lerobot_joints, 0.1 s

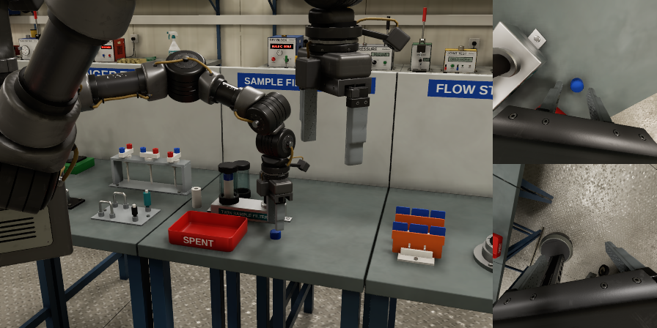R joints -22 147 30 91 -83 51 121, 468 -427 399, 0 0 -100, 0 -100 0, 110. L joints 98 2 -119 63 -67 20 150, 622 96 43, 0 0 -100, -5 -100 0, 46. Torso joints 756. Base. Camera 126 -1021 591, 33 89 -31, 93 -36 -2
{"right_j1.pos": -22.0, "right_j2.pos": 146.7, "right_j3.pos": 29.6, "right_j4.pos": 90.5, "right_j5.pos": -82.7, "right_j6.pos": 50.7, "right_j7.pos": 120.5, "right_grip.pos": 100, "left_j1.pos": 97.9, "left_j2.pos": 2.3, "left_j3.pos": -119.0, "left_j4.pos": 63.3, "left_j5.pos": -67.3, "left_j6.pos": 19.7, "left_j7.pos": 150.2, "left_grip.pos": 42, "t1.pos": 755.8, "forward.pos": 0.0, "left.pos": 0.0, "turn_left.pos": 0.0}

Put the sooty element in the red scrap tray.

{"right_j1.pos": -22.0, "right_j2.pos": 146.8, "right_j3.pos": 29.6, "right_j4.pos": 90.4, "right_j5.pos": -82.7, "right_j6.pos": 50.8, "right_j7.pos": 120.5, "right_grip.pos": 100, "left_j1.pos": 102.7, "left_j2.pos": 4.9, "left_j3.pos": -118.6, "left_j4.pos": 64.6, "left_j5.pos": -70.1, "left_j6.pos": 23.2, "left_j7.pos": 147.8, "left_grip.pos": 42, "t1.pos": 755.1, "forward.pos": 0.1, "left.pos": 0.0, "turn_left.pos": 0.0}
